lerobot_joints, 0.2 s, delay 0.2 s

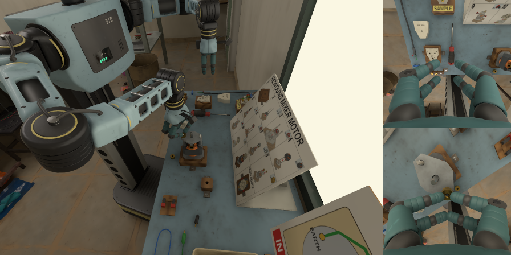R joints 74 34 -94 114 -108 84 14, 378 -72 138, 1 0 -100, -39 -92 0, 8, tips 19 -12 110, 19 12 110, -19 5 107, -19 -6 107. L joints 83 64 -81 122 -92 94 -18, 403 229 250, 0 0 -100, 25 -97 0, 25, tips 19 21 131, 19 -21 131, -19 -21 131, -19 21 131. Torso joints 778. Base. Camera 611 -478 619, -29 65 -70, 94 34 -7
{"right_j1.pos": 74.2, "right_j2.pos": 34.1, "right_j3.pos": -93.7, "right_j4.pos": 114.4, "right_j5.pos": -107.6, "right_j6.pos": 84.2, "right_j7.pos": 14.5, "right_grip.pos": 7, "right_thumb_x.pos": 18.6, "right_thumb_y.pos": -11.6, "right_thumb_z.pos": 110.1, "right_index_x.pos": 18.6, "right_index_y.pos": 12.3, "right_index_z.pos": 110.1, "right_middle_x.pos": -18.6, "right_middle_y.pos": 5.3, "right_middle_z.pos": 107.0, "right_ring_x.pos": -18.6, "right_ring_y.pos": -5.9, "right_ring_z.pos": 107.0, "left_j1.pos": 82.7, "left_j2.pos": 63.8, "left_j3.pos": -81.0, "left_j4.pos": 122.0, "left_j5.pos": -91.5, "left_j6.pos": 93.9, "left_j7.pos": -17.9, "left_grip.pos": 22, "left_thumb_x.pos": 18.6, "left_thumb_y.pos": 20.6, "left_thumb_z.pos": 130.8, "left_index_x.pos": 18.6, "left_index_y.pos": -20.7, "left_index_z.pos": 130.9, "left_middle_x.pos": -18.6, "left_middle_y.pos": -20.8, "left_middle_z.pos": 131.1, "left_ring_x.pos": -18.6, "left_ring_y.pos": 21.0, "left_ring_z.pos": 130.8, "t1.pos": 777.9, "forward.pos": 0.0, "left.pos": 0.0, "turn_left.pos": 0.0}

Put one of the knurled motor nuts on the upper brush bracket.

{"right_j1.pos": 72.2, "right_j2.pos": 32.6, "right_j3.pos": -91.8, "right_j4.pos": 112.4, "right_j5.pos": -108.1, "right_j6.pos": 85.5, "right_j7.pos": 33.7, "right_grip.pos": 0, "right_thumb_x.pos": 18.6, "right_thumb_y.pos": -4.4, "right_thumb_z.pos": 104.6, "right_index_x.pos": 18.6, "right_index_y.pos": 0.6, "right_index_z.pos": 101.2, "right_middle_x.pos": -18.6, "right_middle_y.pos": -0.7, "right_middle_z.pos": 102.8, "right_ring_x.pos": -18.6, "right_ring_y.pos": 0.2, "right_ring_z.pos": 102.8, "left_j1.pos": 82.7, "left_j2.pos": 63.9, "left_j3.pos": -80.9, "left_j4.pos": 122.0, "left_j5.pos": -91.5, "left_j6.pos": 93.9, "left_j7.pos": -18.0, "left_grip.pos": 22, "left_thumb_x.pos": 18.6, "left_thumb_y.pos": 20.8, "left_thumb_z.pos": 130.8, "left_index_x.pos": 18.6, "left_index_y.pos": -20.2, "left_index_z.pos": 131.4, "left_middle_x.pos": -18.6, "left_middle_y.pos": -20.3, "left_middle_z.pos": 131.0, "left_ring_x.pos": -18.6, "left_ring_y.pos": 20.3, "left_ring_z.pos": 131.3, "t1.pos": 777.7, "forward.pos": 0.0, "left.pos": 0.0, "turn_left.pos": 0.0}
